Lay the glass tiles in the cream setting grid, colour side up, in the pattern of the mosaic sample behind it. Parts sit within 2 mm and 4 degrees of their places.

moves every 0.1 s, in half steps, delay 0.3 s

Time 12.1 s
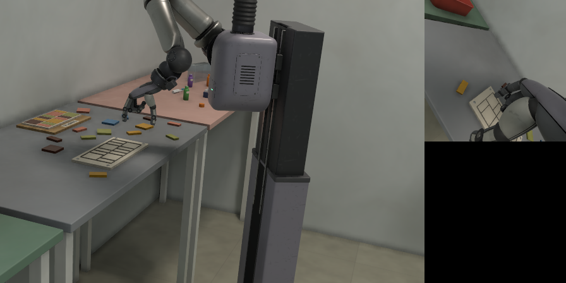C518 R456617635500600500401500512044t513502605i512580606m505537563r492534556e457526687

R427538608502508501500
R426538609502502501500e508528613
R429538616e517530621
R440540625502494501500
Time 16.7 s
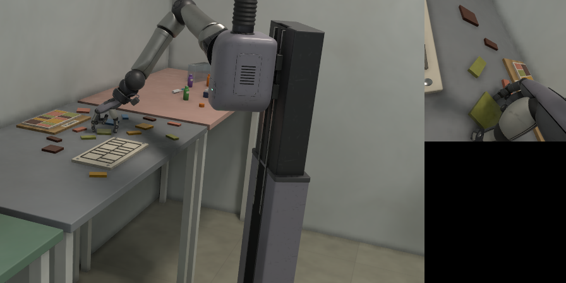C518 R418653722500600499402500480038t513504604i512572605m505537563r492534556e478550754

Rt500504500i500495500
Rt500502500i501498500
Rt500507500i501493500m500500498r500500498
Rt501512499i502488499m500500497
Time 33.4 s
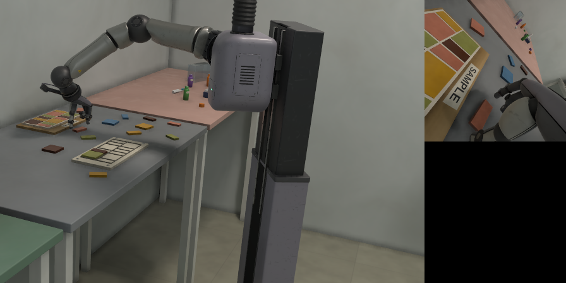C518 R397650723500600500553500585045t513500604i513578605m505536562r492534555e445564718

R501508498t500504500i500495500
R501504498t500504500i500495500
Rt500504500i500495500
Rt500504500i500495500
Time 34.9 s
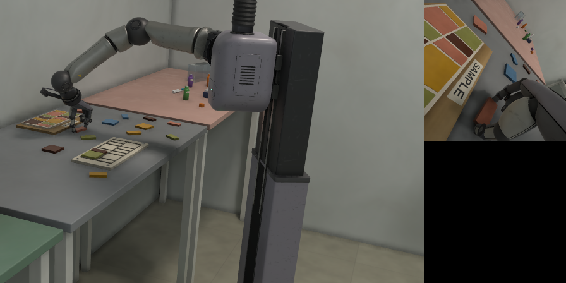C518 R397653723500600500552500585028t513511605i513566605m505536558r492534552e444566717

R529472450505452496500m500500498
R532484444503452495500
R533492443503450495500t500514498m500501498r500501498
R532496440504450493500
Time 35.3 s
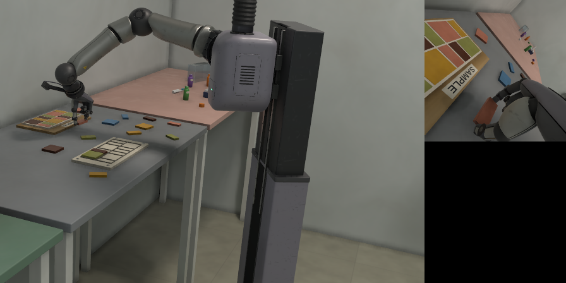C518 R399645719501600502538498593028t513511605i512566605m505536555r492534550e446558719

R532498440506450494500
R532498440506450494500
R534498441505450496500r500501499
R534498441503450495500
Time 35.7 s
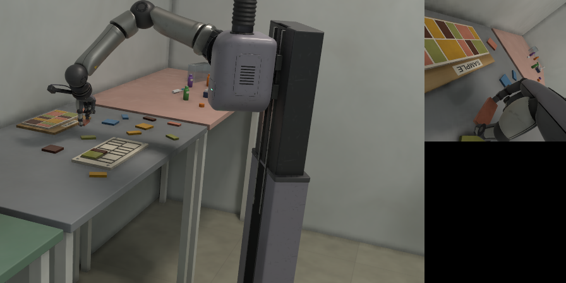C518 R403643710503600504511495599028t513511605i512566605m505537553r492535548e447552718

R534500441503452495500
R534498441503452495500
R534498441503452495500
R534498441505450496500
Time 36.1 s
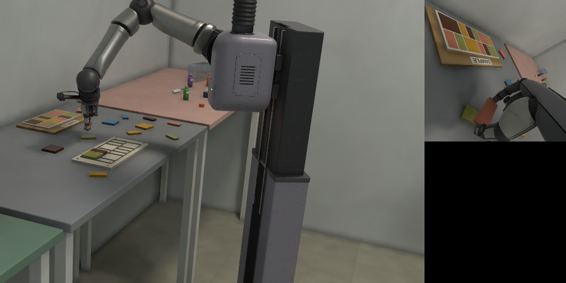C518 R408643701504600508483492598029t512511605i512566605m505537553r492536547e447549714

R534498441505450496500
R534498441505450496500
R534498441503450495500
R534500441503450495500
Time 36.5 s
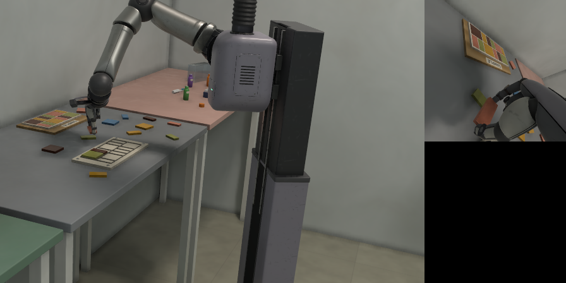C518 R413643692504599511457491590029t512511605i512566605m505537553r492536547e447546710

R534500441503450495500
R534500441505450496500
R533500443505452496500
R531502446506452494500
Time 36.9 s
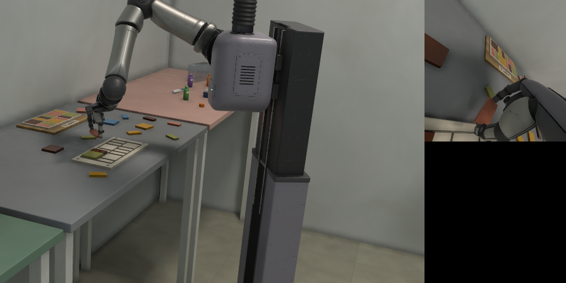C518 R418643683503599515434491574029t512511605i512566605m505537553r492536547e447544705

R527504453506452494500
R519506465503454495500
R514506478502460497500
R507504488501474498500
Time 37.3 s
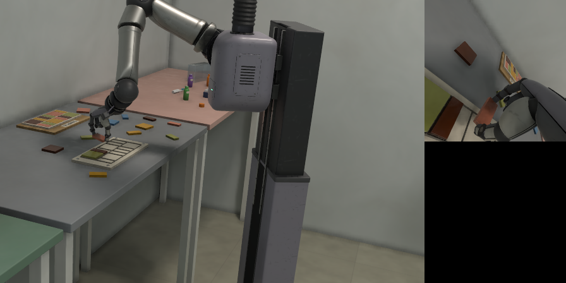C518 R423643674501598518416491554029t512511605i512566605m505537553r492536547e447542699

R504502493501486498500
hold
hold
hold
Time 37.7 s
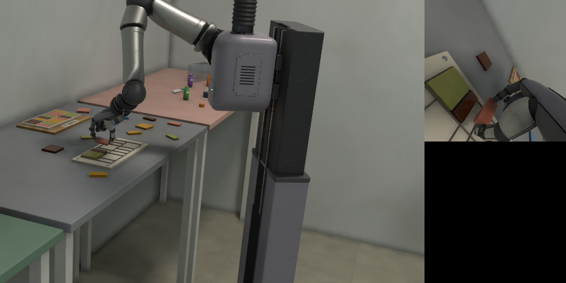C518 R426645670499598519406492533029t512511605i512566605m505537553r492536547e447542696

R502512501499500502500
R503524502501498503500
R503532502
R503526499
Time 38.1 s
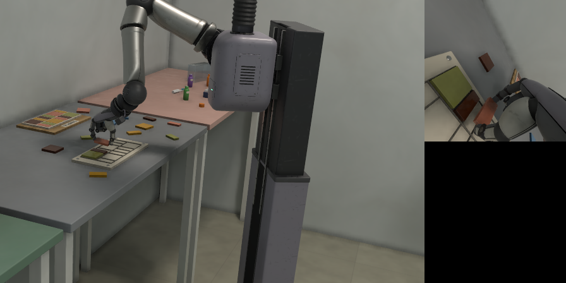C518 R426645669499598520405493531029t512511605i512566605m505537553r492536547e447541696

R505516496
R507506493
hold
hold
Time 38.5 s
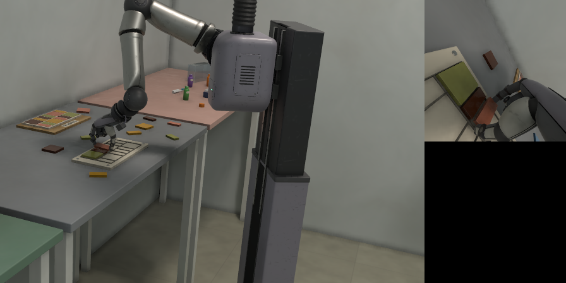C518 R426649670498598520405492530029t512511605i512566605m505537553r492536547e446545695

hold
R503500495498500499500t501510499i502489499
R505500496t500503500i500496500
Rt500499500i500501500
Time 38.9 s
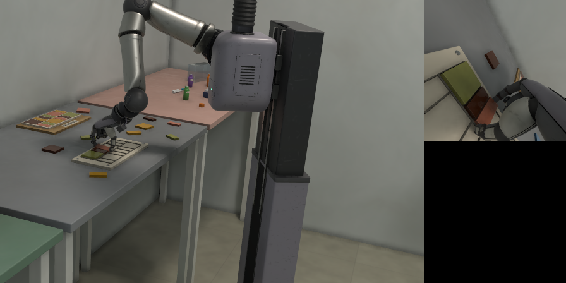C518 R427650669498598520405491530028t512511604i512567605m505537553r492536547e445546694

R504498498499500497500t500497500i499501500
Rt500496500i500502500
R501496498t500495500i500502500
R499484502498502499500t501490500i501509500m500499504r500499504
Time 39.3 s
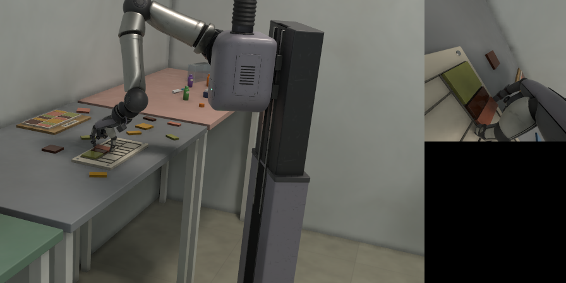C518 R427650669498598519405492530030t512511605i512570605m505537553r492536547e445546694

R495472509497504501500t501492500i501509500m500499506r500498505
R482466526493508500500i501505500m500499506r500498506
R466466547490512501500m500500505r500499505
R448474569487514502500m500500504e517480588
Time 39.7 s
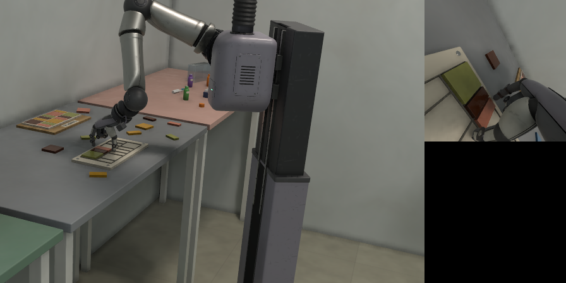C518 R427649669499598519405493530041t512503605i512576606m505537555r492535549e445545694

R435482587487516502500r500500502e520488597
R427490596487516502500
R427496600487516502500
R432500592487516502500
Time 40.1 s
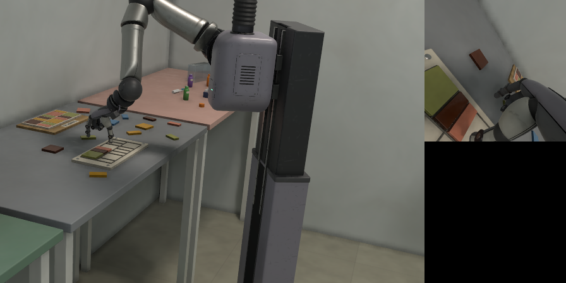C518 R421644676500599513407495536045t513500604i513579606m505536561r492534554e448541703

R442504579487516502500
R457506558487516502500
R474508538490514501500
R488506519
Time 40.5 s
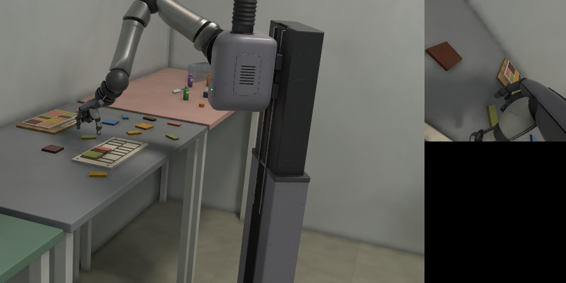C518 R409644691500600506411497545045t513500605i513579606m505536562r492533555e451540717

R496502507497504501500
hold
hold
hold
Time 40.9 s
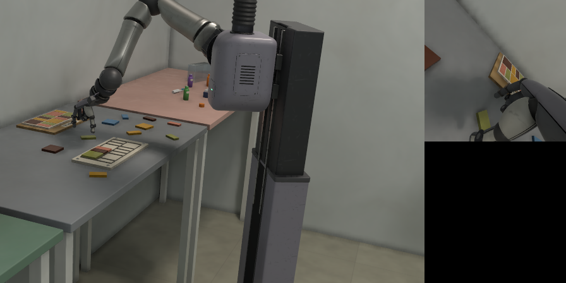C518 R405645698500600501414500551045t513500605i513579606m505536562r492533555e453542723

B498498500
B491493500
B481485500
B470477500
B461470500
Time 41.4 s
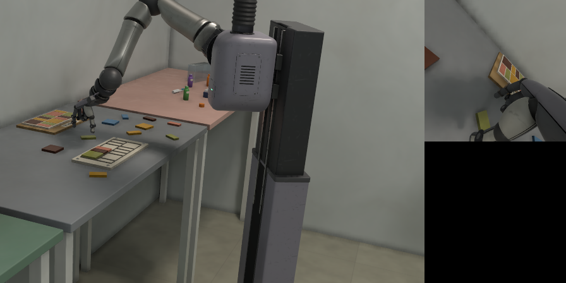C518 R405645698500600500414500551045t513500605i513579606m505536562r492533555e453542724

B454465500
B450462500
B448460500
B447459499
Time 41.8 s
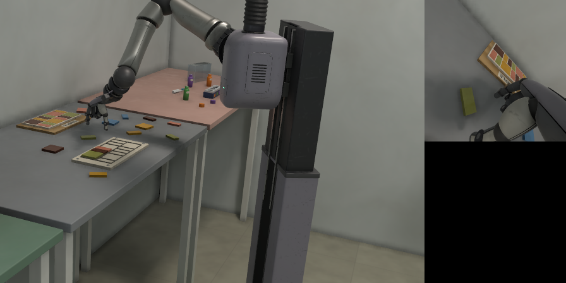C518 R416645711500600500414500551045t513500605i513579606m505536562r492533555e462542734

B449460499
B452463500
B459468500
B466474500
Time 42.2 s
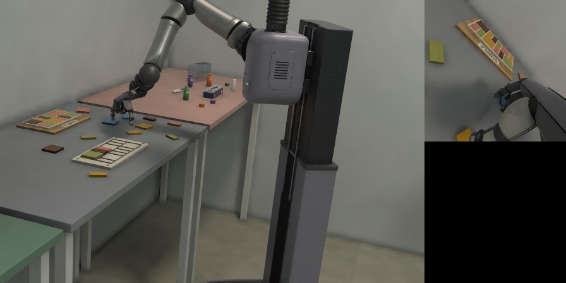C518 R434645732500600500414500551045t513500605i513579606m505536562r492533555e480542755

B476481500
B485489500
hold
hold
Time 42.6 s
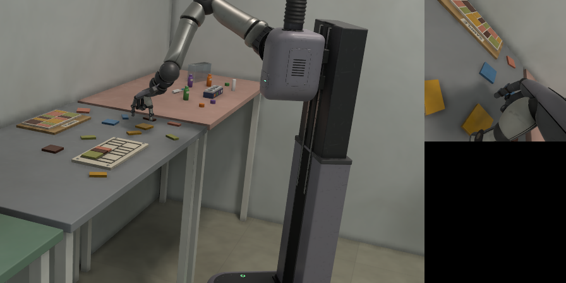C518 R448645748500600500414500551045t513500605i513579606m505536562r492533555e495542772

hold
hold
hold
hold
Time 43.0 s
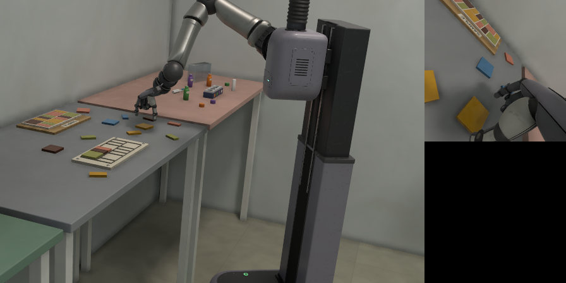C518 R449645749500600500414500551045t513500605i513579606m505536562r492533555e498542775

hold
hold
R500520496t500505500i500496500
R501540494
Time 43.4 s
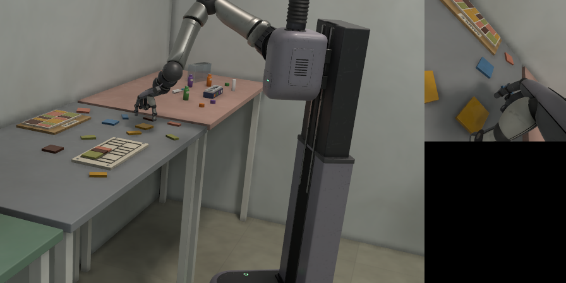C518 R449645750500600500414500552045t513500605i513579606m505536562r492533555e498542775

R501548494i500496500
R501542494t500504500i500496500
R502526497t500504500
R503514499i500496500
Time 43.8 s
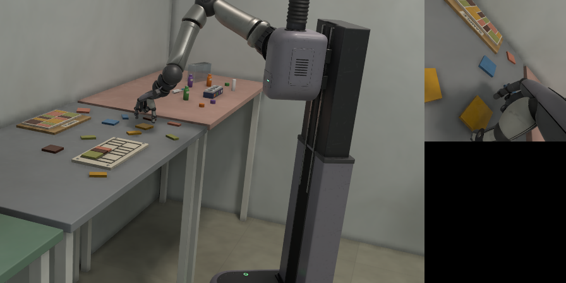C518 R449649749500600500414500552040t513504605i513575606m505536562r492533555e497544774

R503506499t500503500i500496500
Rt500503500
Rt500504500i499496500
Rt500504500
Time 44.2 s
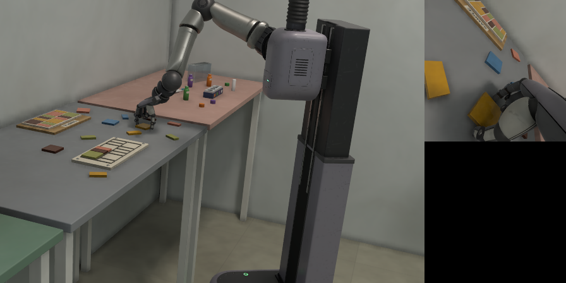C518 R449653749500600500414500552034t513507604i513571606m505536562r492533555e494548773

Rt500504500i500496500
Rt500502500i500498500
Rt501507499i501493499m500500499r500500499
R501498498t501512499i502488499m500500497r500500497
R501480494500498500500t501513498i502487498
R498458485t500514498i501486498m500500497
R491446464502494501500m500500497r500500498
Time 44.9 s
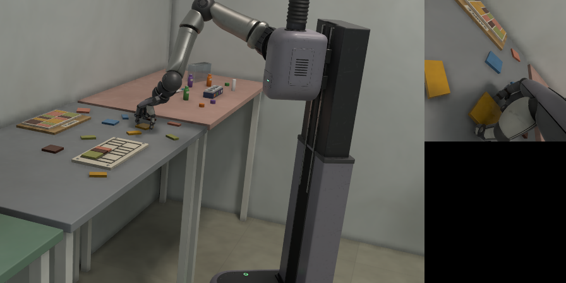C518 R449653749500600500414500551029t513511604i512568605m505536561r492534554e494548773

R484446438504494500500t501514498r500500498
R475458407506492501500m500500497r500500498
R468472384506490501500
R465484370506490501500m500500498r500500498e473512406
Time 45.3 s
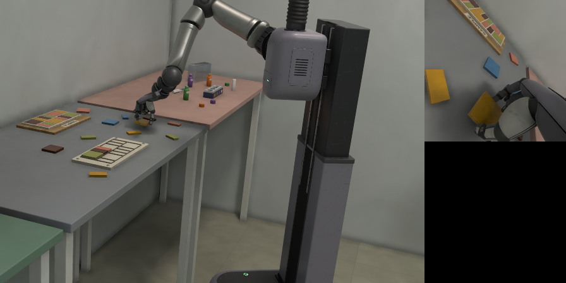C518 R449648746500600501413499550027t512512604i513567605m505536557r492534551e495545772

R465492366506490501500e474524402
R466496364506490501500m500501498r500501498
R464498363506490501500
R464498363506490501500
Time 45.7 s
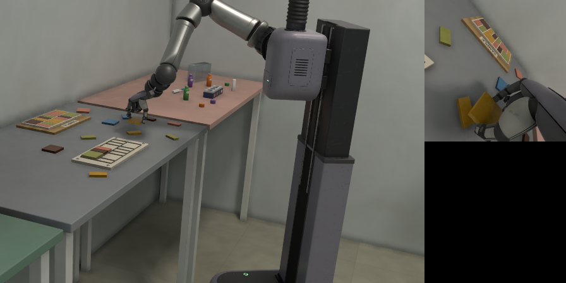C518 R443643729499600504411497545027t513512604i512567605m505536555r492534549e492543760

R464498363504490500500
R466498364504490500500r500501499
R467500367505490503500
R469500378505490503500
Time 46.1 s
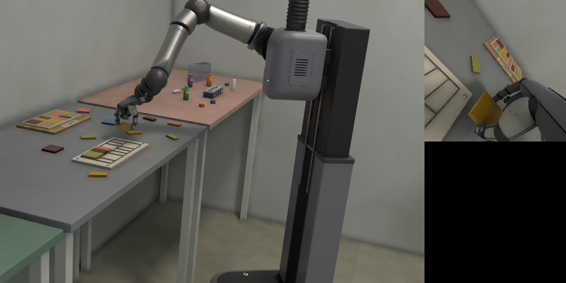C518 R437643707498600508409495541028t513512604i512567605m505537553r492534548e489548744

R474502393505490503500
R482504423503490502500
R488504450503492502500
hold
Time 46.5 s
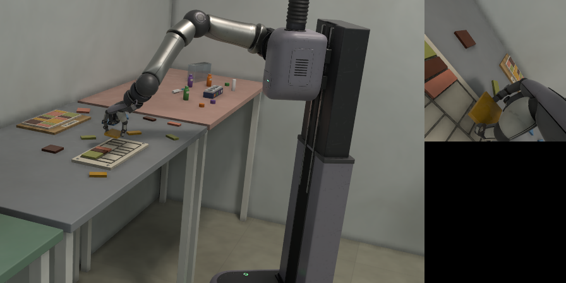C518 R431644687497599511407494535028t513512604i512567605m505537553r492535547e489557728

R499500490
hold
hold
hold
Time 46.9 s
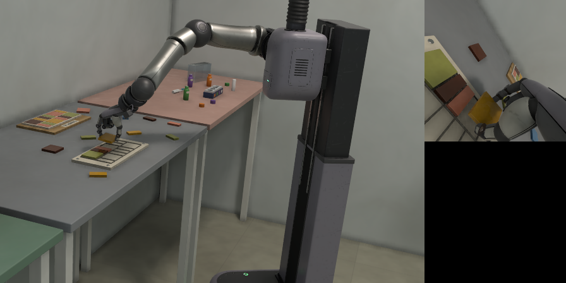C518 R429645679496599513405492532028t513512604i512567605m505537553r492535547e491564720

R502512501502498501500
R503524502504498500500
R504532500
R504526500
R505516496
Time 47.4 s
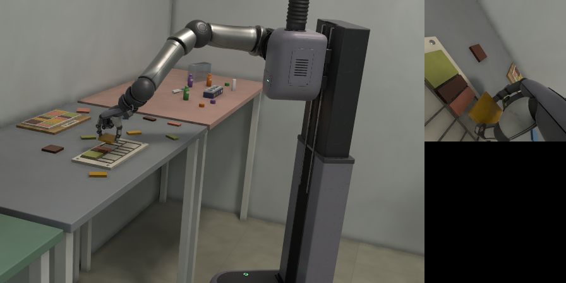C518 R429645678496599513405492531028t513512604i512567605m505537553r492535547e491564719

R507506493
R507500493
hold
hold
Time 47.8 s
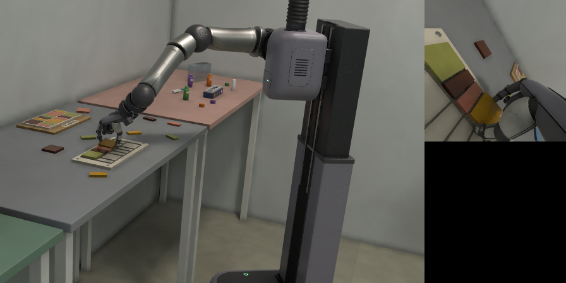C518 R429649679496599515405492530028t513512604i512567605m505537553r492535547e491568718

R504500498t500510499i501490499r500501500
R507500497498500499500t500503500i500496500r500501500
Rt500499500i500501500r500499500
R504500498499500497500t500497500i500501500r500499500
Rt500495500i500502500
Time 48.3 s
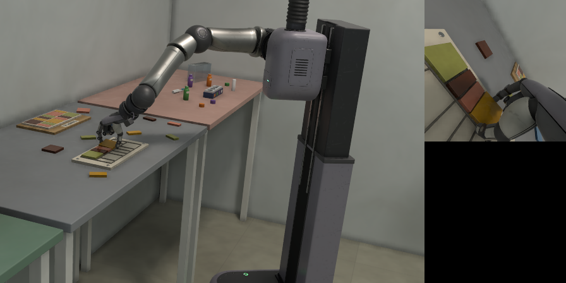C518 R430650678496599515405492530028t512512604i512568605m505537553r492536547e492568718

R503498499t500494500i500502500
R505486503498502499500t501487500i501509500m500499504r500499504
R510472511497506501500t501487500m500499506r500499506
R527464528497512501500t501492500i501504500m500499506r500499506
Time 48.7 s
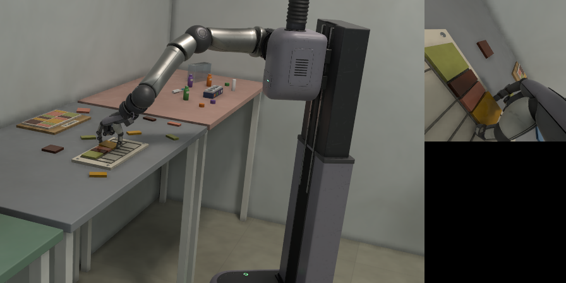C518 R430650677497599514405493530032t512510604i512572605m505537553r492535547e491568718

R548466548494520501500t500499500m500500505r500500505
R570474573494524501500
R587482591493528500500m500501502
R599490603493528500500t500501500
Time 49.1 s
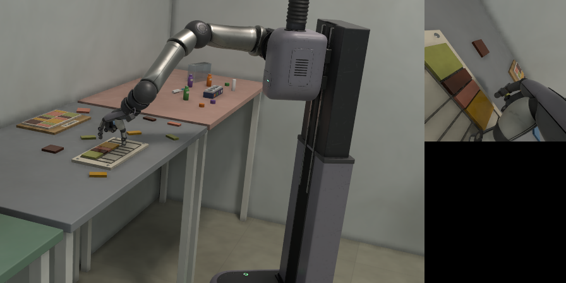C518 R433646680498599513406493534047t513498604i513579605m505536559r492534553e491565719

R604494606494528499500m500500501
R606496607494528499500
R606498607494528499500
R606500607493528500500
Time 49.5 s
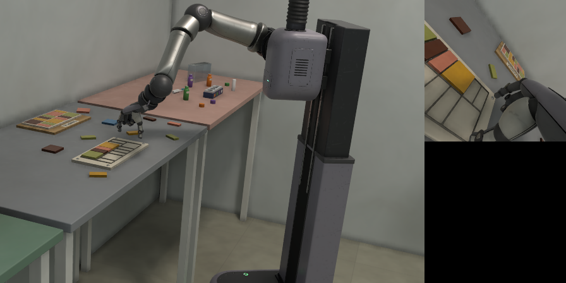C518 R446644693499600509412494548046t513500604i513579605m505537562r492534555e490552729

R603504603493528500500
R596512596493530500500
R582520584494528499500
R561528561496526500500
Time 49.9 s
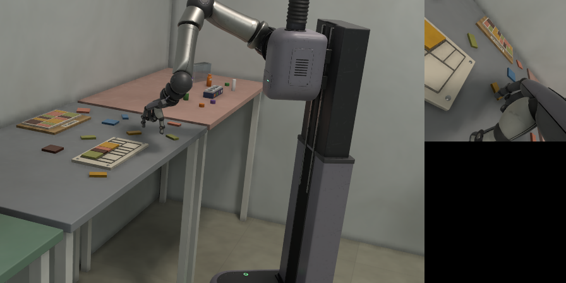C518 R462644710500600505420497560045t513500604i513579605m505536562r492534555e491544740

R540534539496522500500
R520526517
R509516508
hold
